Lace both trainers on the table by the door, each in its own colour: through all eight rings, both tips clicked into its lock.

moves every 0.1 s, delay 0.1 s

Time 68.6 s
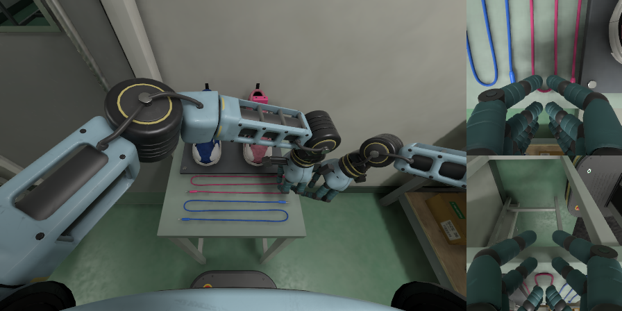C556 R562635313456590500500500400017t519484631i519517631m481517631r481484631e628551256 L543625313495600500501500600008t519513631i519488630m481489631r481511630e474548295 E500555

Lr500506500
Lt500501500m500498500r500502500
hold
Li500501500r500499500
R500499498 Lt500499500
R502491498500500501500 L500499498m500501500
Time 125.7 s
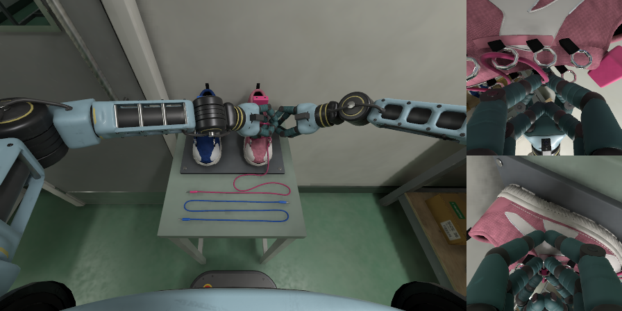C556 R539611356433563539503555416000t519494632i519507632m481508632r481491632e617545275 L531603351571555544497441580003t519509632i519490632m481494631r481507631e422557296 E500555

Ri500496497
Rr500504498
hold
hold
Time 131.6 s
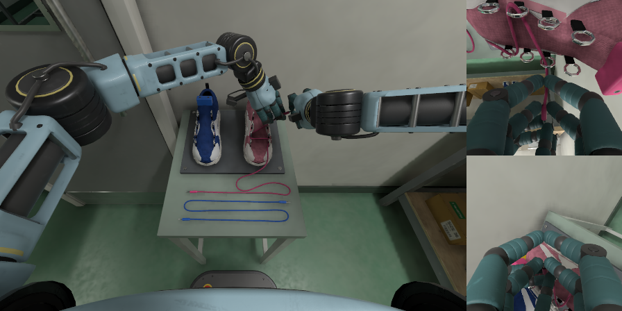C556 R550590351504565576537570438000t519493631i519506630m481507631r481491631e613528276 L535598352553585505502493600000t519507631i519493632m481490632r481511631e444546301 E500555

Lt500498498i500504497m500507497r500493497
Lt500495498i500508496m500511496r500489496
Rt500502499 Lt500494498i500509496m500512495r500488496
Rt500500499i500499500m500498499r500502499
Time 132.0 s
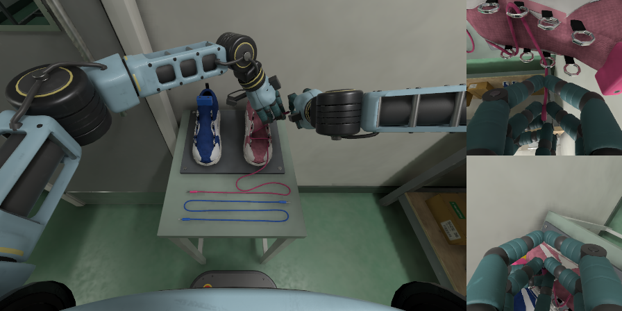C556 R550590351504565576537570438000t519493631i519506630m481507631r481491631e613528276 L535598352553585505502493600000t519506630i519494630m481491631r481510631e444546301 E500555

Rt500496500i500504500m500503500r500498500
Rt500493500i500507500m500506500r500495500
Rt500494501i500507501m500506500 Lt500495497m500512495r500488495
Rm500505500
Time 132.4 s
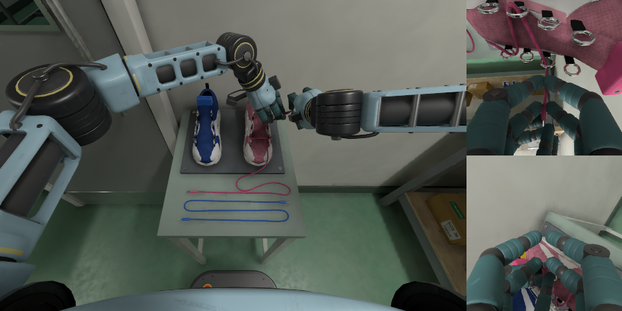C556 R550590351504565576537570438008t519487631i519512631m481512631r481488631e613528276 L535598352553585505502493600000t519505631i519494631m481491632r481509632e444546301 E500555

hold
Ri500501500m500501500
hold
R501498496
R503495493
R510492488499499502500
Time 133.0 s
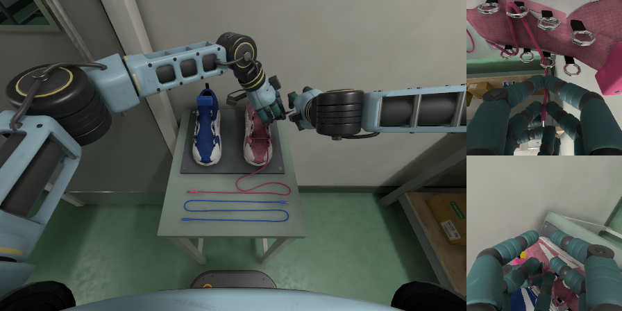C556 R551590351504565576537570438011t519486631i519514631m481514631r481486631e613528275 L535598352553585505502493600000t519506630i519494631m481491632r481509632e444546301 E500555

R516492484498498506500 L500499497
R522494483496497510500 L504492497
R524499484494495514500e528523463 L510484496501499499500
R522503490493494516500e524526466 L516476496501498498500
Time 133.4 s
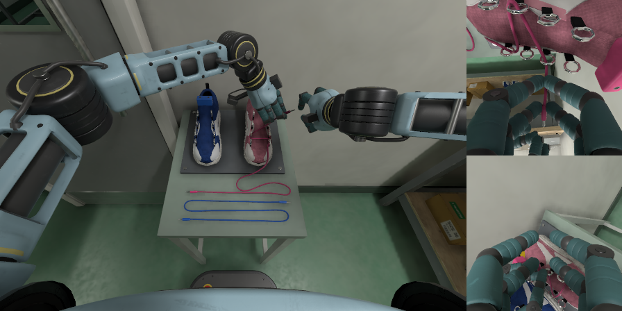C556 R557588346495568573532570437011t519486631i519514631m481514631r481486631e623533263 L537595352553585505502492600000t519506630i519494631m481491632r481509632e445545301 E500555

R519507496493494517500e516523474 L520470496501497497500
R516509501494495517500e509517483 L522466495501497497500
R514510503494495517500e505514489 L523464495502496496500
R512509503495495515500 L523464495502496496500
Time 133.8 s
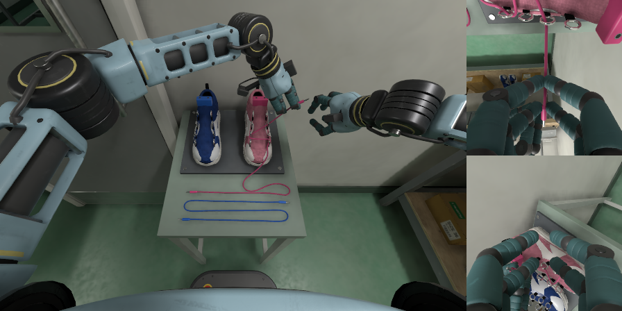C556 R563591346476571566522571432011t519486631i519514631m481514631r481486631e629542251 L545585352556583508498491600000t519506630i519494631m481491632r481509632e450540300 E500555

R510507502496496512500 L523464494502496496500
R506505500498497507500 L521463494501496497500
L516463494501496498500
L494471496501495502500
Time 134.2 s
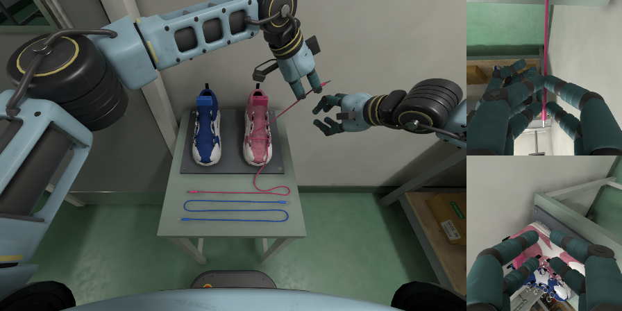C556 R565592347465570563517570431011t519486631i519514631m481514631r481486631e630544248 L552573351558581512494490599000t519506630i519494631m481491632r481509632e455536299 E500555

L468480497501494507500
R498500498499500500500 L448490498500493511500
R498500498 L438497498500493512500
L436502498499493513500
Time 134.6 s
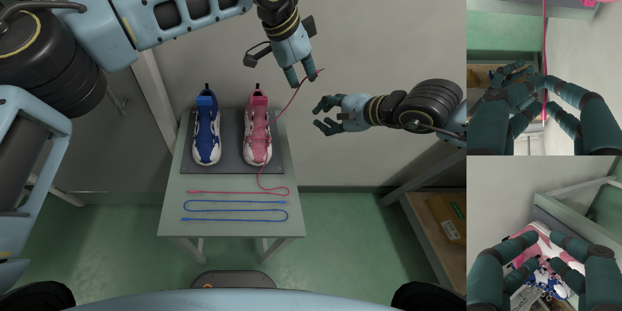C556 R565592347465570562517570430011t519486631i519514631m481514631r481486631e630544248 L539566351548586517486488598000t519506630i519494631m481491632r481509632e447528298 E500555

L436505498499493513500
L437510499498494513500
L439518499498494512500
L441526500498494511500
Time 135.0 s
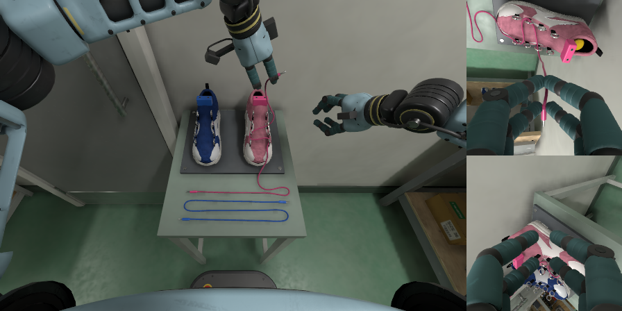C556 R565592347465570562517570430011t519486631i519514631m481514631r481486631e630544248 L518569351534592519480487597000t519506630i519494631m481491632r481509632e434526296 E500555

R497500498 L444533501498493510500
R488500500499500502500 L449537503499494509500e481512499
R476499502499499505500 L458540504501496507500e486512500
R462498504497497508500 L474541506504498504500
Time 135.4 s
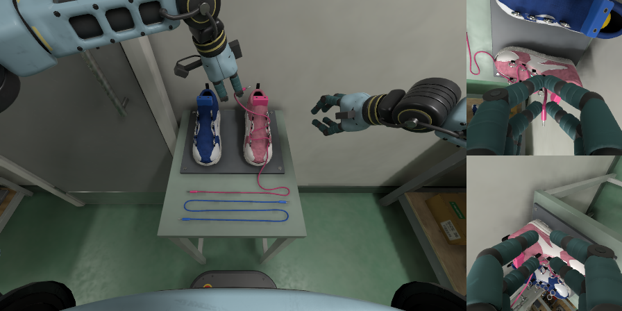C556 R562592347463570561515570430011t519486631i519514631m481514631r481486631e629543251 L500581353523595521475485596000t519506630i519494631m481491632r481509632e424528295 E500555

R452497506497496509500 L490541509507501501500
R446497507496496510500 L504539510509503499500
R444497507496496511500 L510537511511505498500
R443497506496496512500e472489546 L513535511512506497500
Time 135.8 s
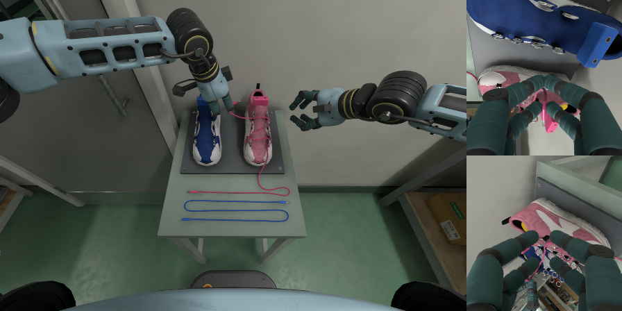C556 R545591350453568556510568427011t519486631i519514631m481514631r481486631e624539263 L499595357523593529477476594000t519506630i519494630m481491632r481509632e423533295 E500555

R444497506496496512500 L514532510513508496500
R447500506496496512500 L512526508514511496500
R452504506495496512500 L510519506515514496500
R466511505495496512500 L508514506516516496500
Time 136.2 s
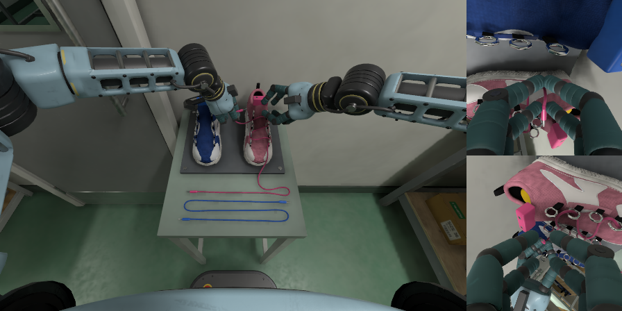C556 R526591353441563550505564424011t519486631i519514631m481514631r481486631e616537275 L504604361531586540487462592000t519506630i519494630m481491632r481509632e423538296 E500555

R480516504496496512500 L507511505516517496500
R492518503497496510500 L507508503514515497500
R497515502498497508500 L505506502511512498500
R499510500499499505500 L503504500507507499500
